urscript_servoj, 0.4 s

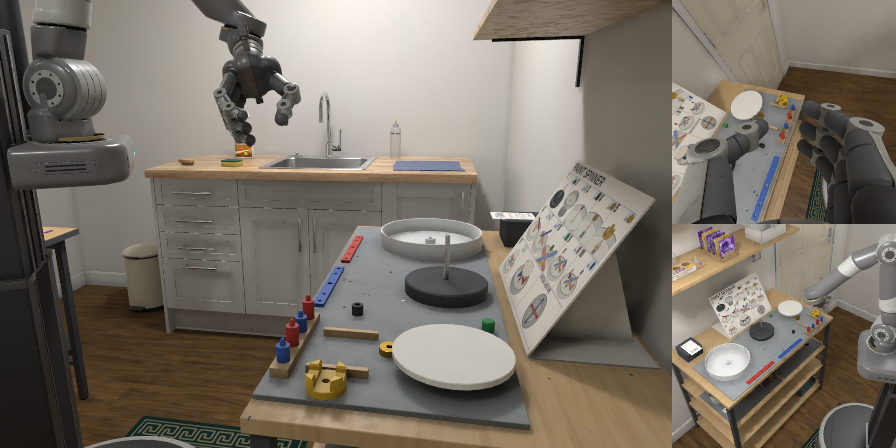R joints 23 5 17 134 -86 71 -143, 412 -258 371, -2 -79 -62, -96 18 -21, 41, tips 0 -33 176, 30 31 178, 0 31 178, -30 31 178. Torso joints 893. Base. Camera 260 -1169 416, 29 92 -25, 95 -30 -2
servoj([0.3997, 0.0852, 0.2940, 2.3462, -1.5075, 1.2348, -2.5012])
rq_move(186)
set_thumb([0.000, -0.033, 0.176])
set_index([0.030, 0.031, 0.178])
set_middle([0.000, 0.031, 0.178])
set_ring([-0.030, 0.031, 0.178])
set_torso([0.893])
set_base([0.000, 0.000, 0.0000])

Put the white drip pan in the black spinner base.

servoj([0.4025, 0.0865, 0.2915, 2.3448, -1.5084, 1.2297, -2.5021])
rq_move(185)
set_thumb([0.000, -0.034, 0.176])
set_index([0.030, 0.032, 0.178])
set_middle([0.000, 0.032, 0.178])
set_ring([-0.030, 0.032, 0.178])
set_base([0.002, 0.000, 0.0556])
